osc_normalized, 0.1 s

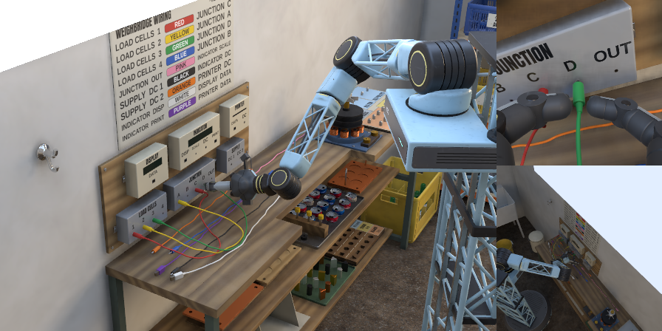R 674 -349 892, 85 -44 -29, -52 -77 -36, 13, tips 0 -19 158, 30 118 162, 0 17 160, -30 117 163. Base. Camera 536 1766 2041, 1 -89 -45, -100 -1 1

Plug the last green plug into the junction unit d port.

[-0.002, 0.005, -0.011, -0.013, -0.014, 0.006, 0.82, 0.000, 0.000, 0.000, 0.000, 0.008, -0.010, 0.000, 0.000, 0.000, 0.000, 0.000, 0.000, 0.000, 0.000, 0.000]
